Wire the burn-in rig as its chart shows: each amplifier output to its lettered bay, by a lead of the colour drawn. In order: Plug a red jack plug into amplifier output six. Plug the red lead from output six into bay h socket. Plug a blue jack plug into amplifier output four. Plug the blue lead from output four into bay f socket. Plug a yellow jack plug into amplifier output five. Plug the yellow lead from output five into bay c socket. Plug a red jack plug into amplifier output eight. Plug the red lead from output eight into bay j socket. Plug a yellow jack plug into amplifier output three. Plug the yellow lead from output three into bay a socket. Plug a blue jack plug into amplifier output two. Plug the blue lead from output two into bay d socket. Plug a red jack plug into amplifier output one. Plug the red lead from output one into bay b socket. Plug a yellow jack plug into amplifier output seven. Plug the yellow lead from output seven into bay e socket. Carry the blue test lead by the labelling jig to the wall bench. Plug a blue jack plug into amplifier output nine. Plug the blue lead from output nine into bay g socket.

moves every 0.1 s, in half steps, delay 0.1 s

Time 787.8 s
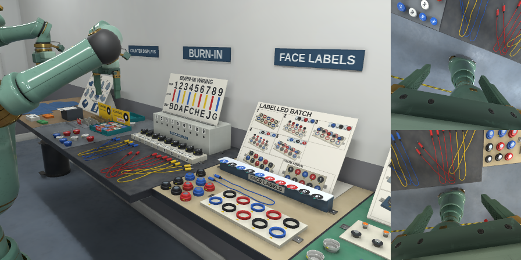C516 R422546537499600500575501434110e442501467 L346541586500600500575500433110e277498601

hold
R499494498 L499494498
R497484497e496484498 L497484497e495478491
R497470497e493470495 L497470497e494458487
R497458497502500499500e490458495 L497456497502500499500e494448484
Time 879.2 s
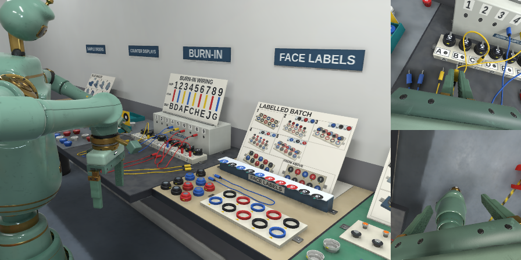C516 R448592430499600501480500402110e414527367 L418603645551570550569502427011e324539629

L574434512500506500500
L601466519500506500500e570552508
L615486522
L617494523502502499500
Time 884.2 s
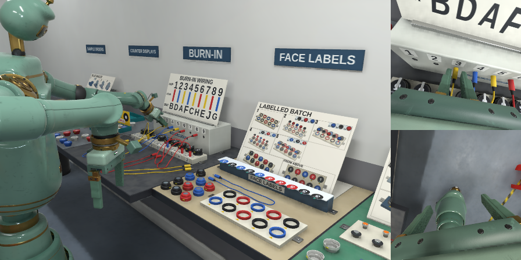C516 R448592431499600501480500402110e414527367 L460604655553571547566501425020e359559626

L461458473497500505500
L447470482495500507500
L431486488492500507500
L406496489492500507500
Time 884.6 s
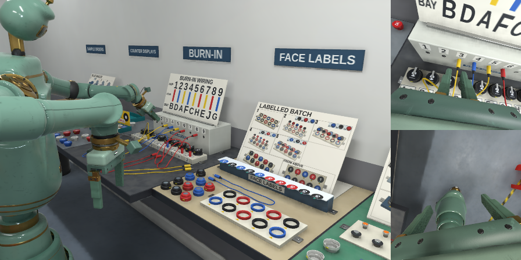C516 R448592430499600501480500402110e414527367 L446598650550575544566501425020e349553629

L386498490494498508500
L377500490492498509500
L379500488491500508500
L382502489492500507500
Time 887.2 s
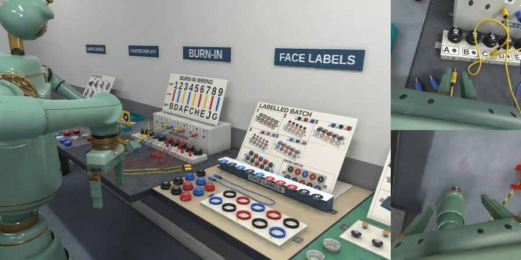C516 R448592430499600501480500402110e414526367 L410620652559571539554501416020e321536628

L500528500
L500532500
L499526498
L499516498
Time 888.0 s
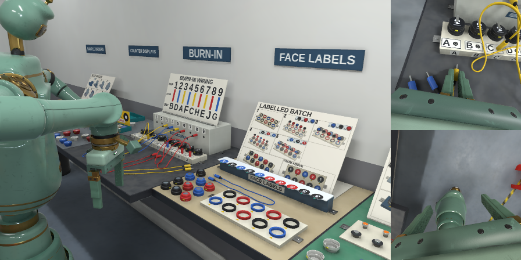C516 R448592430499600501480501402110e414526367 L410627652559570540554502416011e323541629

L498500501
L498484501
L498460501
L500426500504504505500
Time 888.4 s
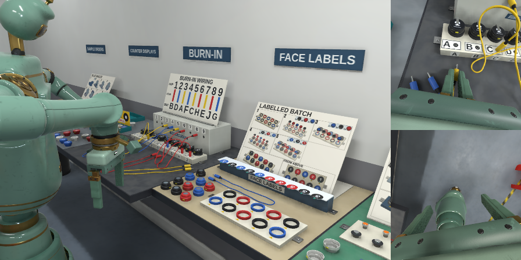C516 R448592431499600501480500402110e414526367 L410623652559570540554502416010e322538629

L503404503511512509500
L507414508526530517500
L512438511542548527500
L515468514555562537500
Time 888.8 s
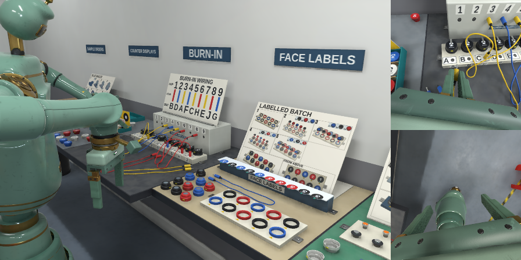C516 R448592430499600501480500402110e414526367 L411606654558571540533525409010e317530627

L516490515564572543500
L517498517566576546500
L516498515565574547500
L516498515565574547500
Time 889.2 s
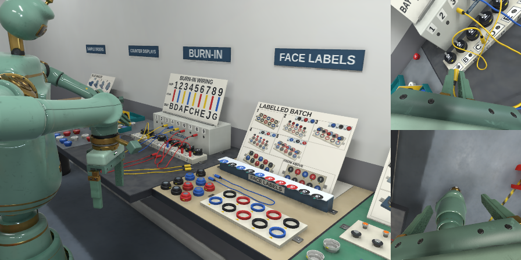C516 R448592431499600501480500402110e414526367 L415604657556571543460568439010e320532628

L514500517565574547500
L516500515565576547500
L517498517564576550500
L517498517564576550500
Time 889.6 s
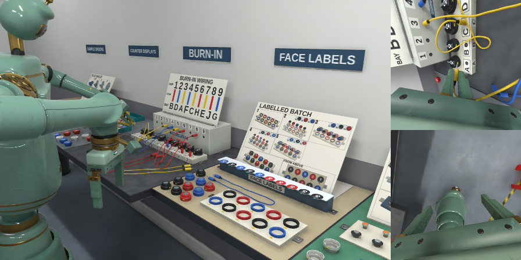C516 R448592431499600501480500402110e414526367 L419604661555571544421561500010e323536629

L516500515563574549500
L513508512560572548500
L509520511555566545500
L505538506541550536500
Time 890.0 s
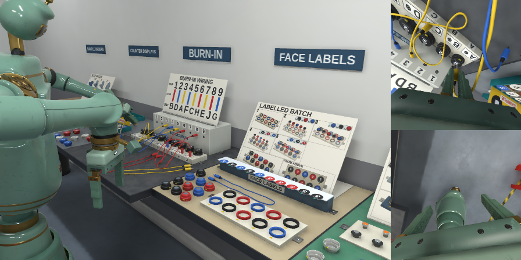C516 R448592430499600501480500402110e414526367 L422607664553571547424516563010e326541629

L501548502528532523500
L500536500515516511500
L499518498
L497506500500502500500
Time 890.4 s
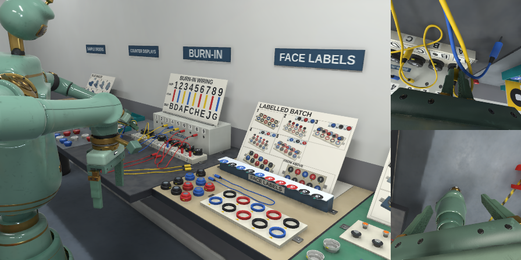C516 R448592431499600501480500402110e414526367 L422615664553570548434499575010e328545629

hold
hold
hold
hold
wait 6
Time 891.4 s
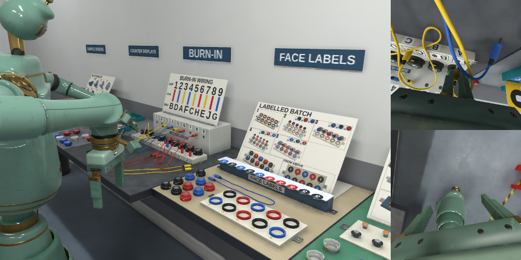C516 R448592430499600501480500402110e414526367 L422615664553570547434499575010e328545629

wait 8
L499506498
L499516498
L499522498
L499526498
L499528498
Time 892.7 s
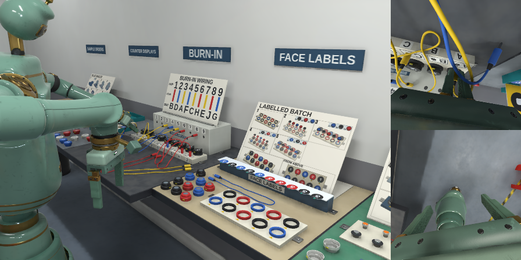C516 R448592430499600501480501402110e414526367 L422618664553570548434499575010e329547629

L499532498
L499530498e513506502
L499526498e510506502
L499522498
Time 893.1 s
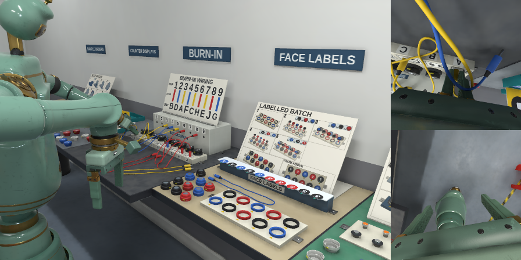C516 R448592430499600501480501402110e414527367 L422620664554569549434499575010e330548629

hold
hold
L499510498
L499498498
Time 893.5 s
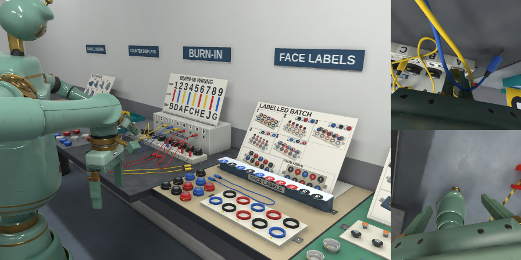C516 R448592430499600501480501402110e414527367 L422620664554569548434499575010e330548629

L499496498
hold
hold
hold
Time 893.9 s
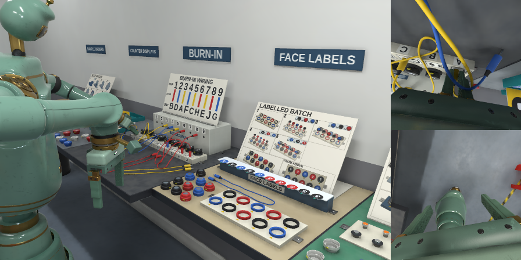C516 R448592431499600501480500402110e414527367 L422620664553570547434499575010e330547629

L499496498500500500510
hold
hold
hold
L497498500
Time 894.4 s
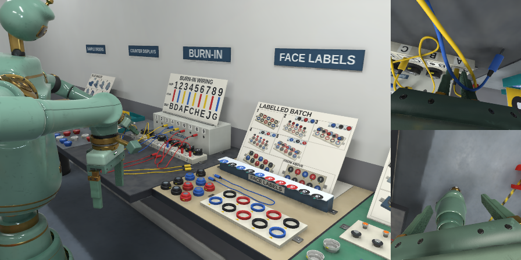C516 R448592430499600501480500402110e414527367 L422620664553570547434499575020e330547629

L489486491
L479470481496496498500
L475446480487482491500
L475428480476464481480
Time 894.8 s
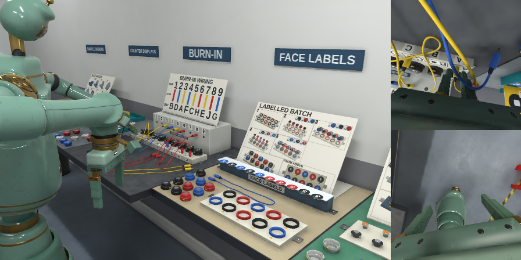C516 R448592431499600501480500402110e414527367 L418613661552571547430504571020e325541629

L484420485461444470500
L491424489449428462500
L491450489445420458500
L490478488446418456500
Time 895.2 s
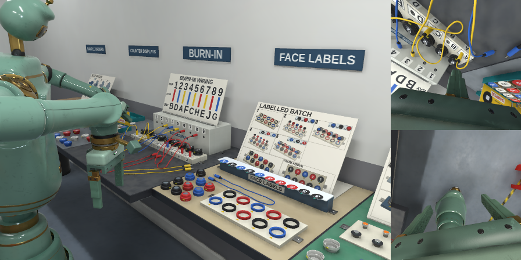C516 R448592430499600501480500402110e414527367 L415599658548573548413539530000e321533629

L490494485448416455500
L488500484448414455500
L487500482449412454500
L487498482451410455500
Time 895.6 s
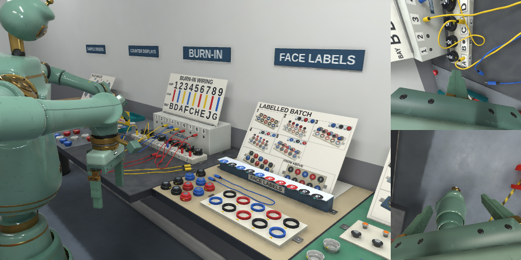C516 R448592431499600501480500402110e414527367 L413598655543576548437564455000e321533628

L487498485454412456500
L488500484455410454500
L486500483457410453500
L487500482458410454500
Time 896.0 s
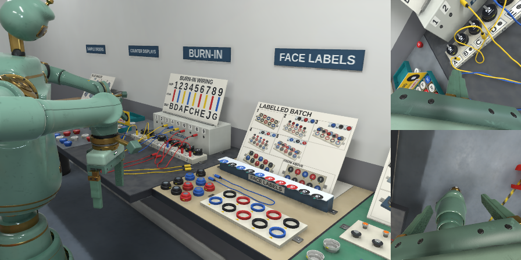C516 R448592430499600501480500402110e414527367 L410597651537579549507550414000e321533628

L487500485459410456500
L488500484463414458500
L490500485473428465500
L491500489481446474500
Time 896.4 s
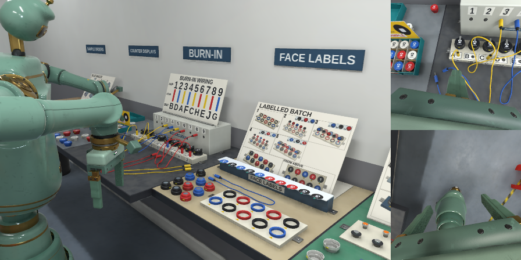C516 R448592430499600501480500402110e414527367 L407597647531581549572513432000e321533629

L495500494488470484500
L499498498495488494500
hold
hold
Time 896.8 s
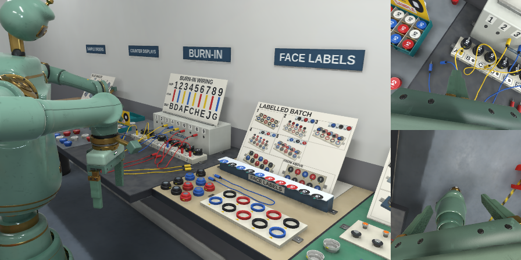C516 R448592430499600501480500402110e414527367 L407597646529582549585501448000e321533629

hold
L500500503495494497500
L501502507485482495500
L503502513475466493500
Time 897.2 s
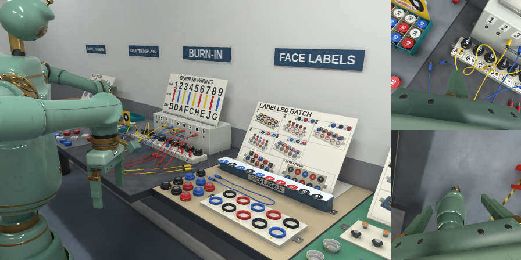C516 R448592430499600501480501402110e414527367 L407598647529583548587498451000e322534629

L506504519465452490500
L507504520457440490500
L507502520454434492500
L507502520458430497500e541524507
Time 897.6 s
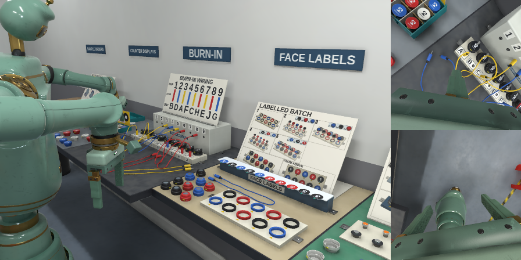C516 R448592430499600501480501402110e414527367 L408599651519593532598483492000e327538630

L507502520462428501500
L507500520464428505500
L506500519467432508500
L505500515475446508500
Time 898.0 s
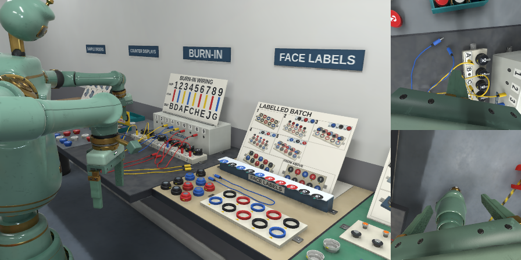C516 R448592431499600501480500402110e414527367 L410599656505600507583492555000e338544631

L504500510485462507500
L501500507493480504500
L500500503498494501500
hold
